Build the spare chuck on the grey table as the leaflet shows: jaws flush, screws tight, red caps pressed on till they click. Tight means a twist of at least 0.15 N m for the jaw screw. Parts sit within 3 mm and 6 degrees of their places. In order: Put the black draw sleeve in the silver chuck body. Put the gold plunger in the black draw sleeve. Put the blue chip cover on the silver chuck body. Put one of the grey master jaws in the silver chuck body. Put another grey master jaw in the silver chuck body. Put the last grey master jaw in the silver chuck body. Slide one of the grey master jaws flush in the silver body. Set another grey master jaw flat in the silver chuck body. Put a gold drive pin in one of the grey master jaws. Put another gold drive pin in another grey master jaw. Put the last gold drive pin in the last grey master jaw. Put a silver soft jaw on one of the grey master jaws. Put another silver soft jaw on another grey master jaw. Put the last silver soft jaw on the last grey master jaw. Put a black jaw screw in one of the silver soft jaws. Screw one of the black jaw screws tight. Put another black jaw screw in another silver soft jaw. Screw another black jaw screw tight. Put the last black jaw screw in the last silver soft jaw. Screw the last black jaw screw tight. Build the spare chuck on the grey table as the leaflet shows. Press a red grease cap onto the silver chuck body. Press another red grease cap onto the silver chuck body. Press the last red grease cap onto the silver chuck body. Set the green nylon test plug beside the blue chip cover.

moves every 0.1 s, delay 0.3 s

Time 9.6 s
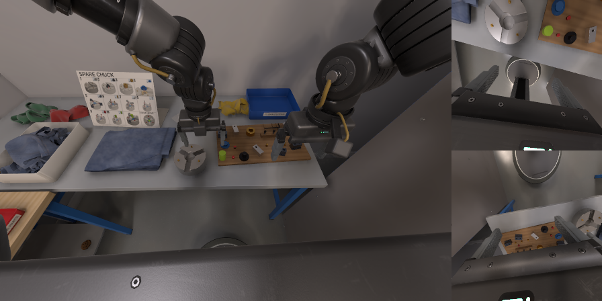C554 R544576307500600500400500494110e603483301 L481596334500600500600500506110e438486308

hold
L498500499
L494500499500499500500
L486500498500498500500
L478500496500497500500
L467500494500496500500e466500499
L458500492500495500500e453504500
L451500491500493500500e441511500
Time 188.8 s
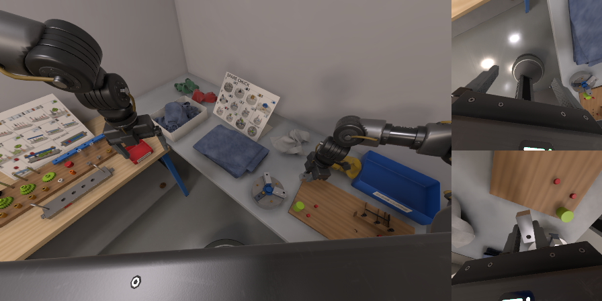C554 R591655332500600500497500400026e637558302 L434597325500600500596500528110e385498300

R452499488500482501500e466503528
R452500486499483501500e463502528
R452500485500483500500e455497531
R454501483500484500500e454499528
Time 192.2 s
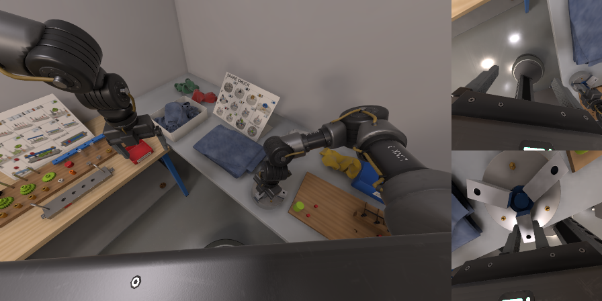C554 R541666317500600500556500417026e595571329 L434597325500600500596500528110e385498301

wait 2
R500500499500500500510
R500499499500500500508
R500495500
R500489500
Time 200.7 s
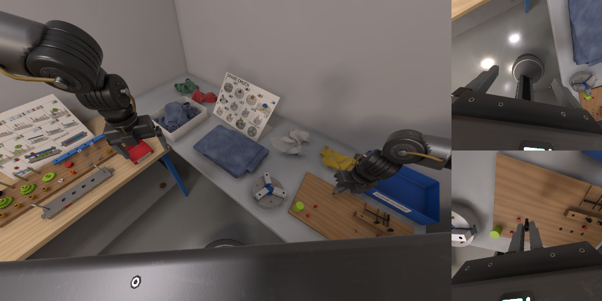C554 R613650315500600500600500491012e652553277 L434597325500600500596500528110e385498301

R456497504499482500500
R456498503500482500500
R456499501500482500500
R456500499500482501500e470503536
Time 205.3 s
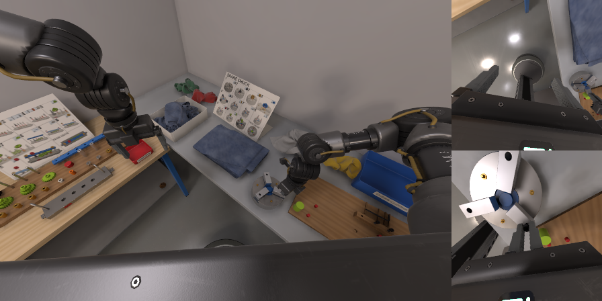C554 R565662316500600500584500554012e619564318 L434597325500600500596500528110e385498300

R500500501500557500500e501502499
R500500501500557500500
R500500500501557500500
R500500500501557500500
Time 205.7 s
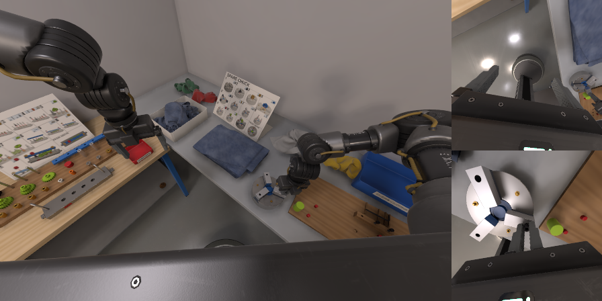C554 R565662316500600500600500499012e620565317 L434597325500600500596500528110e385498300

R500500500500556500500e500500500
R500500500500557500500
R500500500500557500500
R500500500500557500500
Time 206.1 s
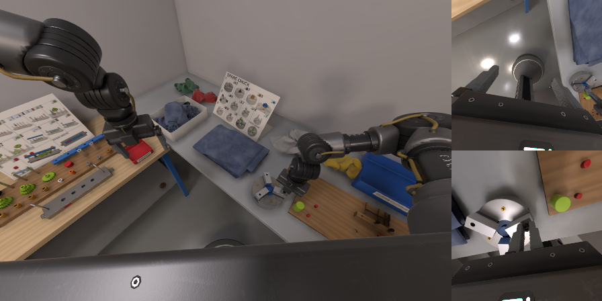C554 R565662316500600500567500426012e620566316 L434597325500600500596500528110e385498300

R500500500500557500500
R500500500500556500500e501501499
R500500499500556500500
R500500499500556500500
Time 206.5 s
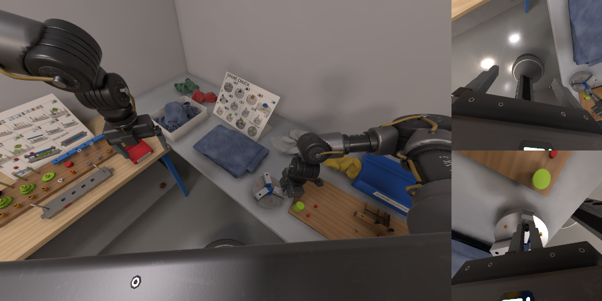C554 R565662316500600500492500400012e620567316 L434597325500600500596500528110e385498300

R500500499500557500500
R500500500500557500500e501500500
R500500500500553500500
R500500500500535500500
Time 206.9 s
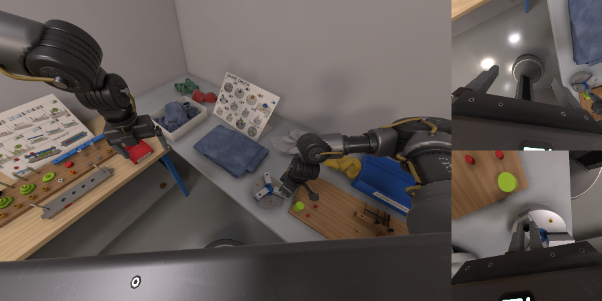C554 R565662316500600500423500437012e621569315 L434597325500600500596500528110e385498300

hold
hold
R499500500500500500500
hold
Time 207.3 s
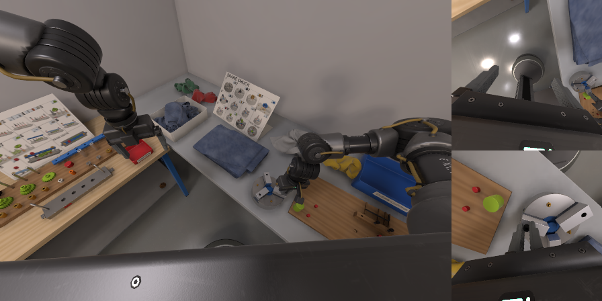C554 R565662316500600500400500493012e621569315 L434597325500600500596500528110e385498300

hold
R500500500500500500510
R500500500500496500509
R500498500500475500500
R500496500500453500500
R500496500500440500500
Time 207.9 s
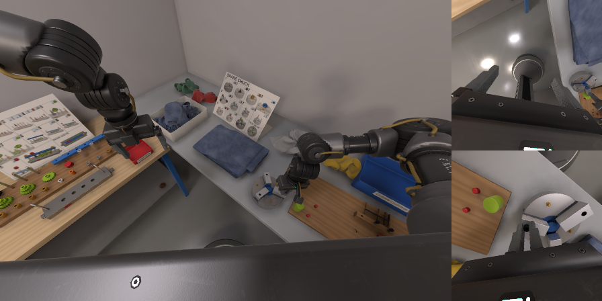C554 R565662317500600500400500493012e621569315 L434597325500600500596500528110e385498300

R500499499500438500500e499494503
R500500499500437500500
R500500500500438500500
R500500500500439500500
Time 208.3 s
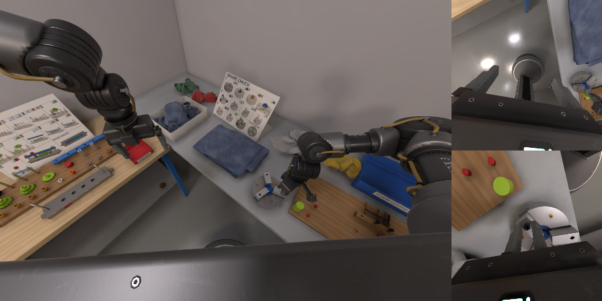C554 R565661316500600500426500433021e621568315 L434597325500600500596500528110e385498300

R500500500500438500500e499496502
R500500500500439500500
R500500500500438500500
R500499500500438500500
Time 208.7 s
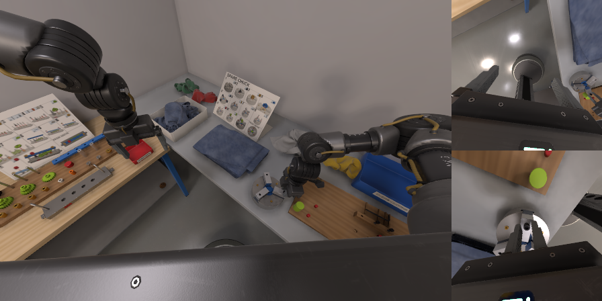C554 R565661316500600500505500400021e620567316 L434597325500600500596500528110e385498300

R500499500500438500500e500495502
R500500500500438500500
R500500500500438500500
R500500500500438500500
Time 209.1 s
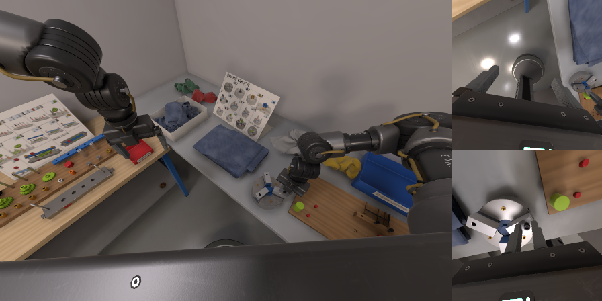C554 R565661316500600500581500441021e620566316 L434597325500600500596500528110e385498300

R500500500500438500500e498494503
R500500500500438500500
R500500500500438500500
R500500499500438500500
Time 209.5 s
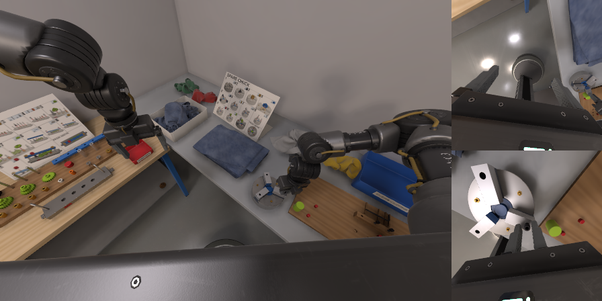C554 R565661316500600500597500526021e620565317 L434597325500600500596500528110e385498300

R500500499500438500500
R500500500500437500500e498496502
R500500500500438500500
R500499501500438500500
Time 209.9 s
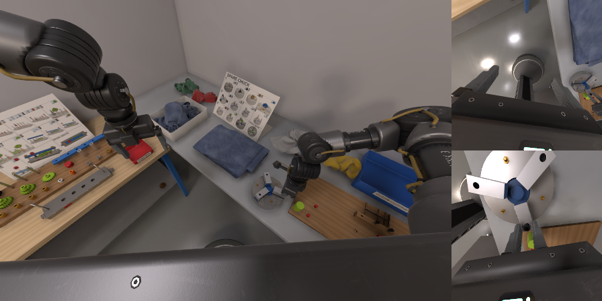C554 R565661316500600500531500595021e619563318 L434597325500600500596500528110e385498300

R500499500499438500500
R500500500499437500500e497495503
R500500499500441500479
R500500500500462500500
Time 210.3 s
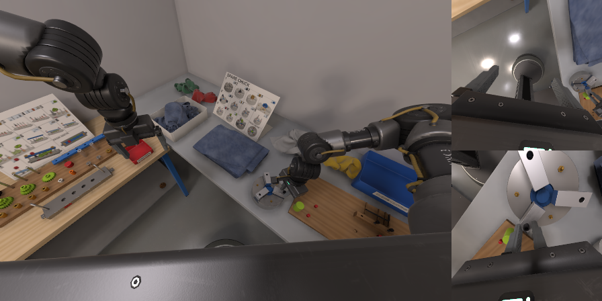C554 R565661317500600500456500590021e619562318 L434597325500600500596500528110e385498300

hold
R500500500500498500500
hold
hold
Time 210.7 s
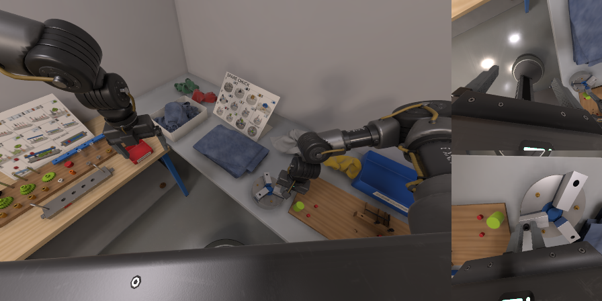C554 R565661316500600500410500543013e618560319 L434597325500600500596500528110e385498300

R500500500500504500500
R500500500500525500500
R500500500500548500500
R500500500500559500500e500502499
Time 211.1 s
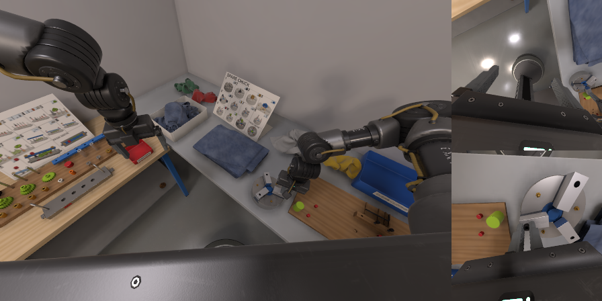C554 R565661316500600500410500544012e618560319 L434597325500600500596500528110e385498300

R500500500500561500500
R500500500500562500500
R500500500500563500500
R500500500500563500500e500502499
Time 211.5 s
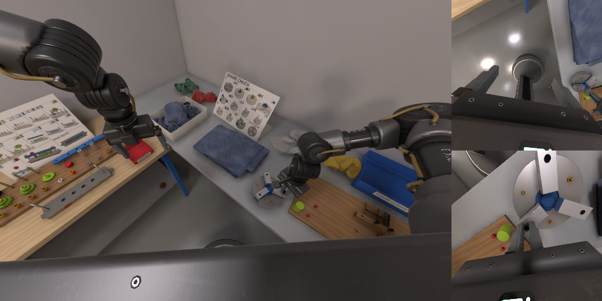C554 R565661316500600500455500589012e618561318 L434597325500600500596500528110e385498300

R500500500500562499500
R500500500500562499500
R500500500501562500500
R500500500501562500500e501501499
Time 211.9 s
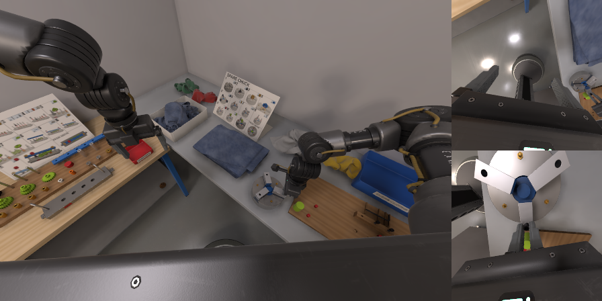C554 R565661316500600500552500586012e619563318 L434597325500600500596500528110e385498300

R499500500500562500500
R499500500500562500500
R499500500500562500500
R500500500500562500500
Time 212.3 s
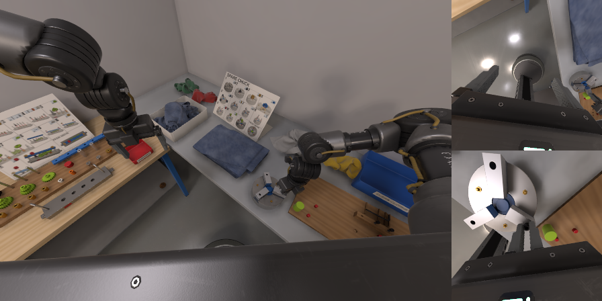C554 R565661316500600500597500525012e619564317 L434597325500600500596500528110e385498300

R500500500500563500500e500502499
R500500500500562500500
R500500500500562500500
R500500500500562500500e500502499
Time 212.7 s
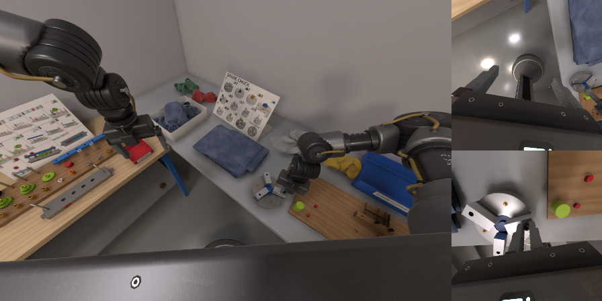C554 R565661316500600500573500431012e620566316 L434597325500600500596500528110e385498300

R500500500500562500500
R500500500500562500500
R500500500500562500500
R500500500500562500500e500500500
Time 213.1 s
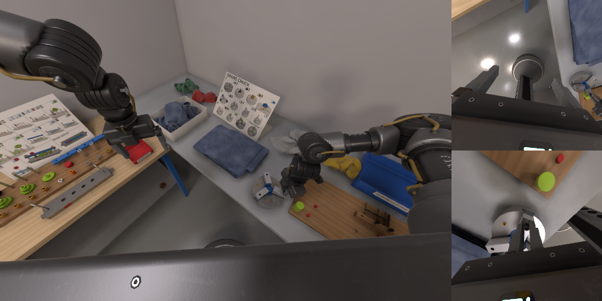C554 R565661316500600500504500400012e620567316 L434597325500600500596500528110e385498300

R500500500500563500500
R500500500500562500500
R500500500500558500500
R500500500500537500500
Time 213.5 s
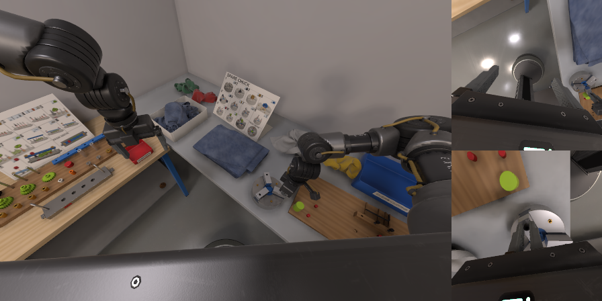C554 R565661316500600500418500443012e621568315 L434597325500600500596500528110e385498300

R500500500500515500500
hold
hold
R500500500500500500510
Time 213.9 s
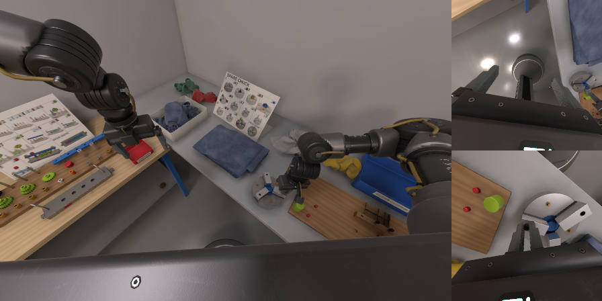C554 R565661316500600500400500494012e621569315 L434597325500600500596500528110e385498300

R500500500500500500509
hold
hold
R500499499500496500500
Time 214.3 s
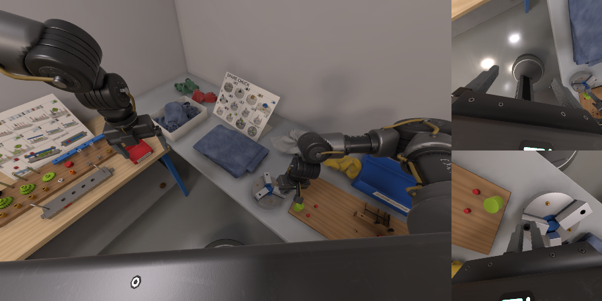C554 R565661316500600500400500495022e621569314 L434597325500600500596500528110e385498300

R500499499500475500500
R500500500500452500500e498497502
R500500500500440500500
R499500500500438500500
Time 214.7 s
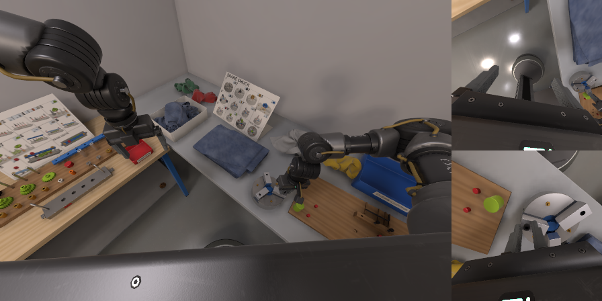C554 R565661316500600500401500490021e621569314 L434597325500600500596500528110e385498300

R500500500500438500500e498496502
R500500500500437500500
R500499500500438500500
R500500500500437500500
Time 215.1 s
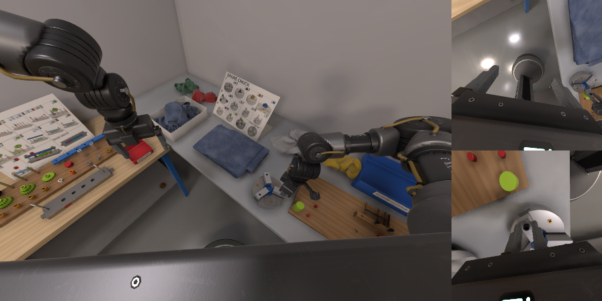C554 R565661316500600500441500419021e621568315 L434597325500600500596500528110e385498300

R500500500500438500500e498495503
R500500500500438500500
R500500500500438500500
R500500500500437500500
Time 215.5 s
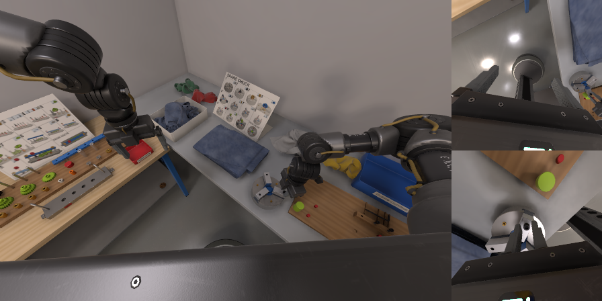C554 R565661316500600500527500404021e620567316 L434597325500600500596500528110e385498300

R500500500500438500500e499496502
R500499500500438500500
R500500500500437500500
R500500499500438500500
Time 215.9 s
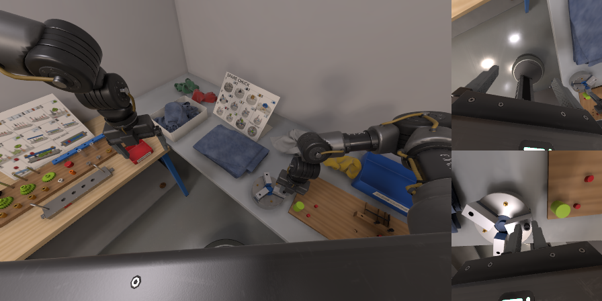C554 R565661316500600500592500460021e620566316 L434597325500600500596500528110e385498300

R500500499500438500500e499496502
R500500500500438500500
R500500501500438500500
R500500500500437500500e499496502
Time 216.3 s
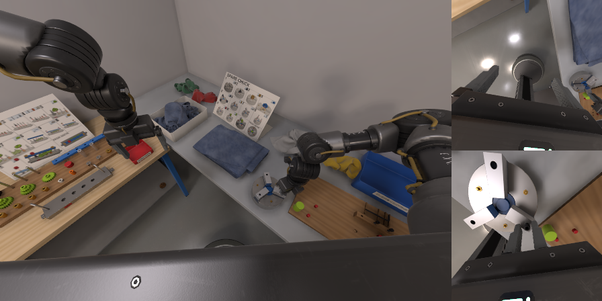C554 R565661316500600500583500556021e619564317 L434597325500600500596500528110e385498300

R500500499500438500500
R500499500500438500500
R500499500499439500500
R501500500499438500500e498495502
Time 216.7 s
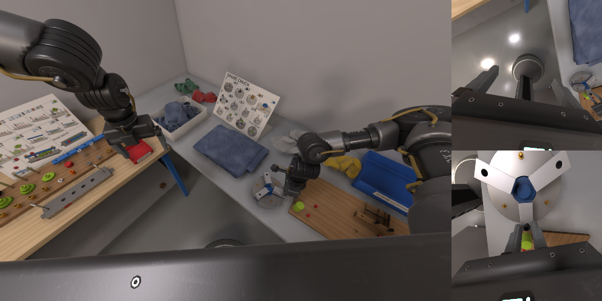C554 R565661316500600500508500600021e618562318 L434597325500600500596500528110e385498300

R500500500500438500500
R500500500500441500479
R500500499500462500500
hold
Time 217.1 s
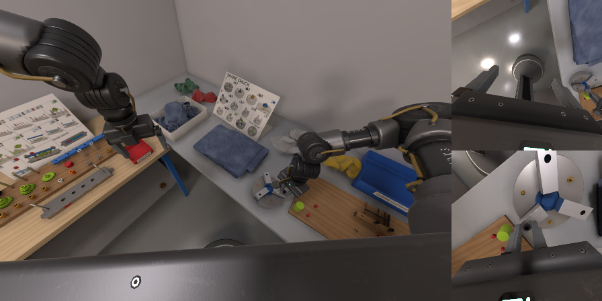C554 R565661316500600500436500577021e618561319 L434597325500600500596500528110e385498300

R500500500500498500500
hold
hold
R500500500500504500500
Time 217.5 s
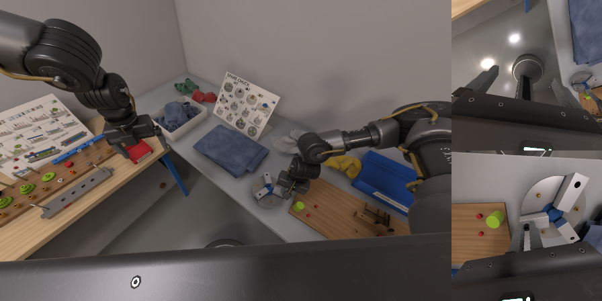C554 R565661316500600500409500542012e618561319 L434597325500600500596500528110e385498300

R500500500500525500500
R500500500500548500500e500500500
R500500500500560500500
R500500500500562500500
R500500500500561500500
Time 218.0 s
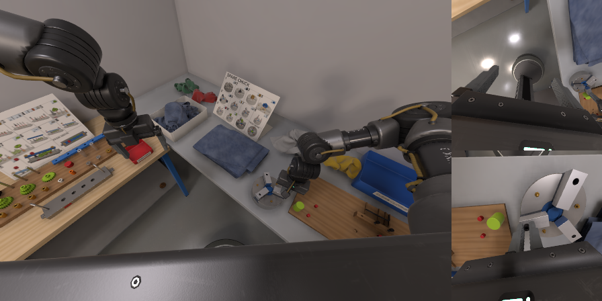C554 R565661316500600500416500554012e618561319 L434597325500600500596500528110e385498300

R500500500500562500500e502503498
R500500500501563500500
R500500500501563500500
R500500500500562500500e501502499
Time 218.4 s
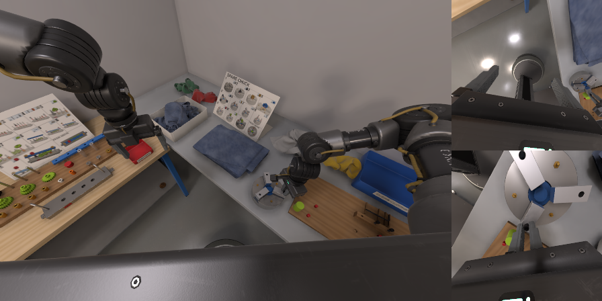C554 R565661316500600500486500599012e619562318 L434597325500600500596500528110e385498300

R500500500500562500500
R500500500500562500500
R500500499500562500500
R500500500500562500500e500500500
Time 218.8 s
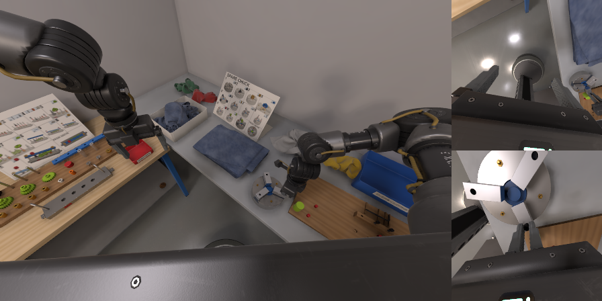C554 R565661317500600500576500564012e619564317 L434597325500600500596500528110e385498300

R500500500500562500500
R500500500500562500500
R500500500500562500500
R500500500500562500500
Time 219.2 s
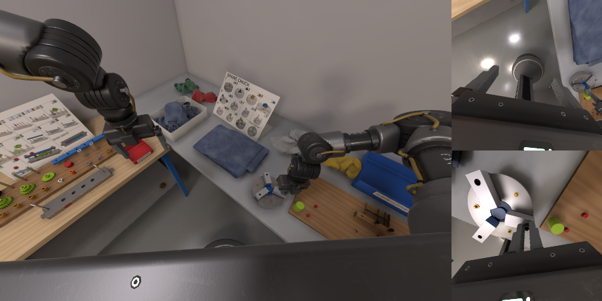C554 R565661316500600500598500481012e620565317 L434597325500600500596500528110e385498300

R500500500500562500500e499501500
R499500500500562500500
R499500500500562500500
R499500500500563500500
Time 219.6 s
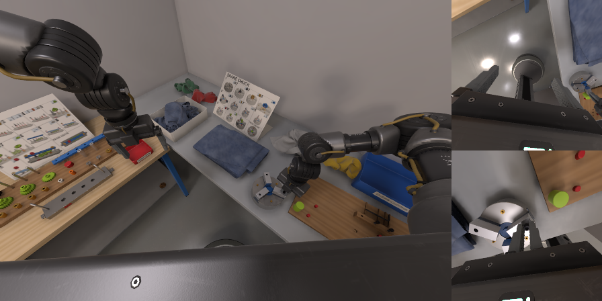C554 R565661316500600500557500418012e620566316 L434597325500600500596500528110e385498300

R500500500500562500500
R500500500500562500500e501501499
R500500500500563500500
R500500500500562500500
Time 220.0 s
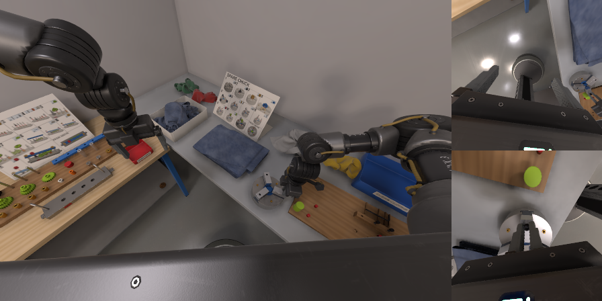C554 R565661316500600500471500404012e620568315 L434597325500600500596500528110e385498300

R500500500500558500500
R500500500500538500500e500500500
hold
hold
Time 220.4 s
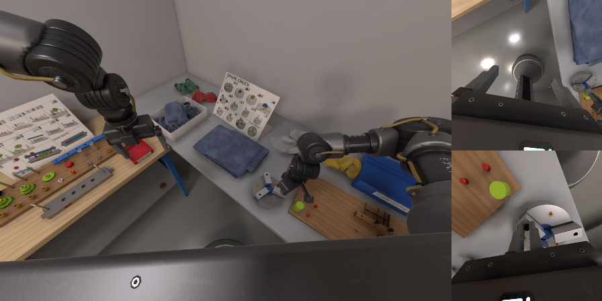C554 R565661316500600500408500462012e621569315 L434597325500600500596500528110e385498300

R500500500500500500500
R500500500500500500510
hold
R500500500501496500500
R500500500500475500500
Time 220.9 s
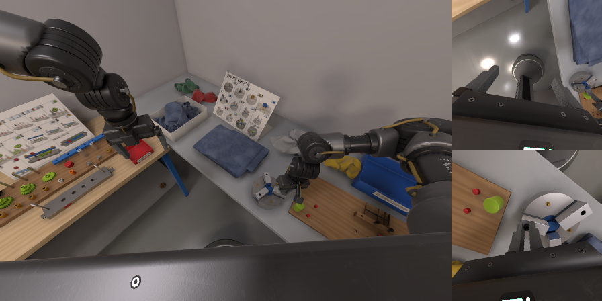C554 R565661316500600500400500494012e621569315 L434597325500600500596500528110e385498300

R500500499500453500500
R500500500500440500500
R500500500500438500500e498495503
R500500500500437500500
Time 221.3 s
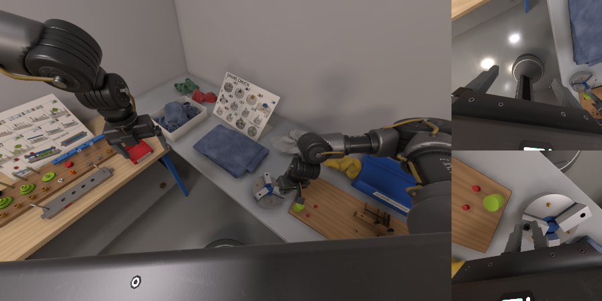C554 R565661316500600500402500481022e621569315 L434597325500600500596500528110e385498300

R500499500500437500500
R500499500500438500500
R500500500500439500500e497495503
R500500500500438500500
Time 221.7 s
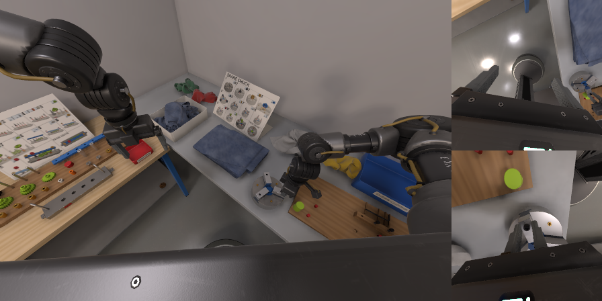C554 R565661316500600500451500413022e620567315 L434597325500600500596500528110e385498300

R500500500500437500500
R500500500500437500500
R500500500500438500500
R500500500500438500500e498495503
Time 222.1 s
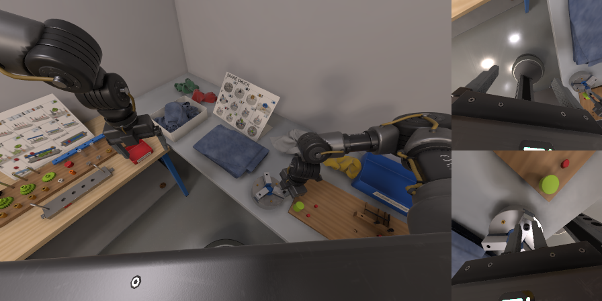C554 R565661316500600500537500407022e620566316 L434597325500600500596500528110e385498300

R500500500500438500500
R500499500500438500500
R500499499500438500500
R500500499500438500500
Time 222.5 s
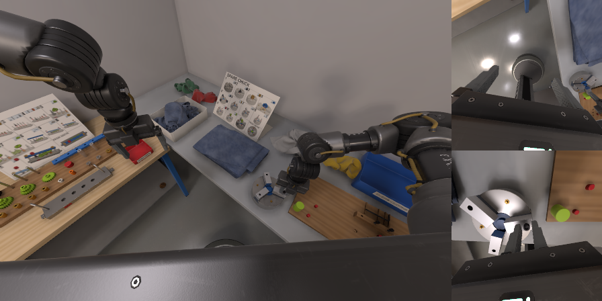C554 R565661317500600500596500470022e619565317 L434597325500600500596500528110e385498300

R500500500500438500500e499496502
R500500500500438500500
R500500500500438500500
R500500500499438500500e499496502
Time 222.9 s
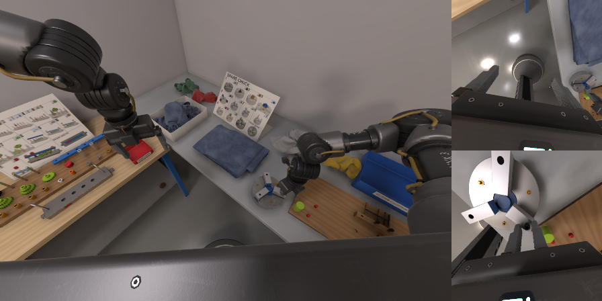C554 R565661316500600500583500556022e619564317 L434597325500600500596500528110e385498300

R500500500499439500500
R500500500500438500500
R500500499500438500500e499496502
R500499500500438500500
